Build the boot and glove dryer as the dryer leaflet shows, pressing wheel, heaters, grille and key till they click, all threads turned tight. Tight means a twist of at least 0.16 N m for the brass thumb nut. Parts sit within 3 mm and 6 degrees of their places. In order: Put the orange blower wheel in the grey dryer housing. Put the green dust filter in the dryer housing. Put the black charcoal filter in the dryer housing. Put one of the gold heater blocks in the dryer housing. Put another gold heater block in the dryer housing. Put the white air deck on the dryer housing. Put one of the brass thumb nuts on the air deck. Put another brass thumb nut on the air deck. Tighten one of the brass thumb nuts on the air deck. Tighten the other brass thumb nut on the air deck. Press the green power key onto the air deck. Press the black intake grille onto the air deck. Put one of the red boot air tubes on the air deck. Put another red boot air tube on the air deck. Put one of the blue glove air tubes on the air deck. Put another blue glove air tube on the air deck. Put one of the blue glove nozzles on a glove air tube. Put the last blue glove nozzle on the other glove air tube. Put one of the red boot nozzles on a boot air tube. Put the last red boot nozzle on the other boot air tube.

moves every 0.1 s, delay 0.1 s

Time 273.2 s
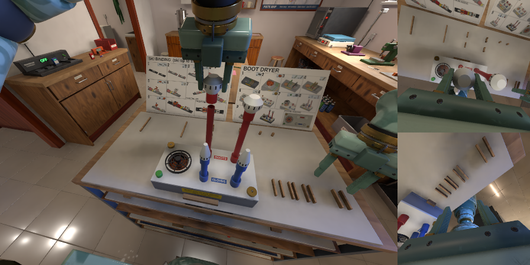C544 R590587290484597481576500435060e635530238 L510538324506595531598500481044e435500303

L500505499
L500505499
L500505500
L500505500
L500505500
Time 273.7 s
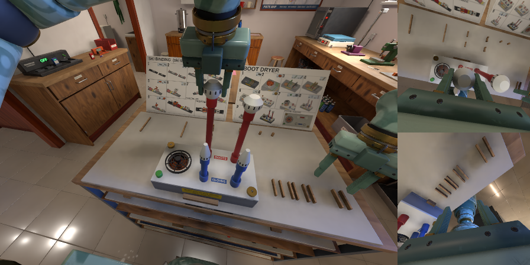C544 R590587290484597481576500435060e635530238 L510541324506595531598500481044e434501304

L500505499
L500505499
L500505499
L499505500
L499505500
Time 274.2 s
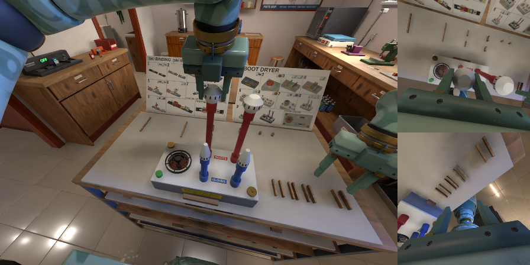C544 R590587290484597481576500435060e635530238 L510545324506595531598500481044e434503305

L500505499
L500505499
L500505500e500506503
L500505500e500506503
L499504500e499504502
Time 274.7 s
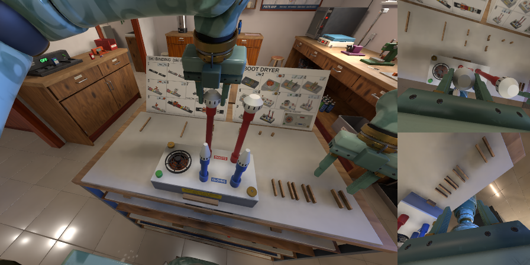C544 R590586290484597481576500435060e635530238 L510548324506595531598500481044e434505306

hold
hold
L500502500500500500500
hold
L500502500500500500516
L500501500
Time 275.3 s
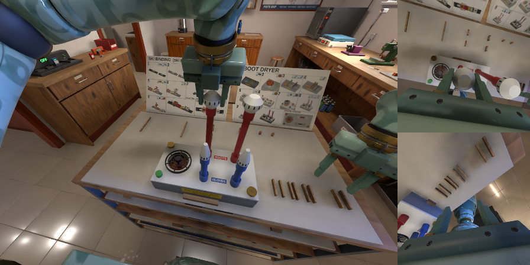C544 R590586290484597481576500435060e635530238 L510548324506595531598500481044e434505306

L500499500
hold
hold
hold
L499498500
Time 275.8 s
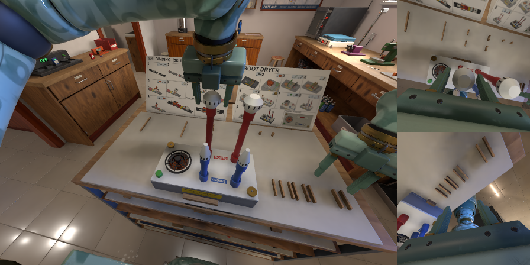C544 R590586290484597481576500435060e635530238 L510548324506595531598500481060e434505306

L499492499
L500483499
L500471499
L491469501
L470479505
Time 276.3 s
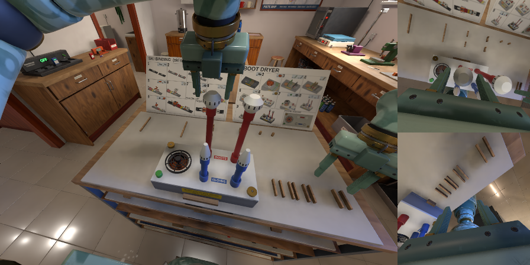C544 R590586290484597481576500435060e635530238 L509538324506595531598500481060e433499303

L452490509e458505495
L445497510e453512495
L448501509
L454503507
L464506505
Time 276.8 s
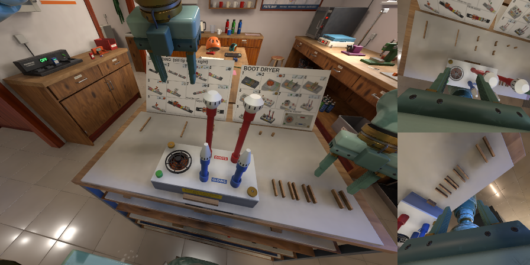C544 R590586290484597481576500435060e635530238 L484535329507595531598499481060e409504298

L478510504
L490510502
L497505500
hold
hold
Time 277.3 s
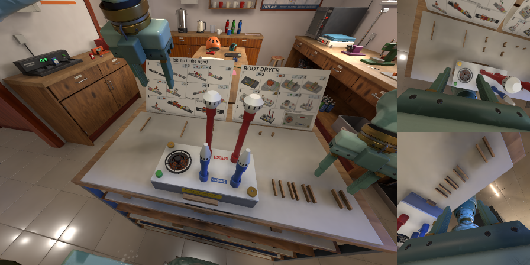C544 R590586290484597481576500435060e635530238 L475538330506595531598500481060e404508297

hold
hold
hold
hold
hold
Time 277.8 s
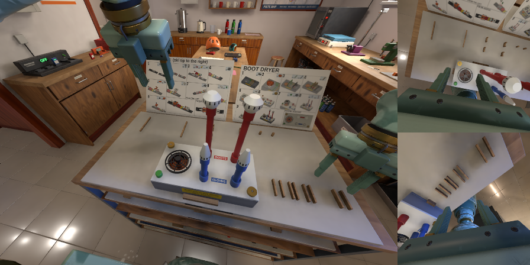C544 R590586290484597481576500435060e635530238 L475538330506595531598500481060e404508297

hold
hold
hold
hold
hold
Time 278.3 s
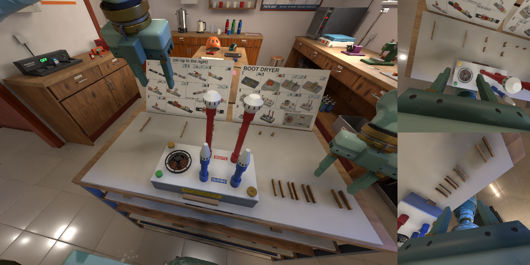C544 R590586290484597481576500435060e635530238 L475538330506595531598500481060e404508297

done
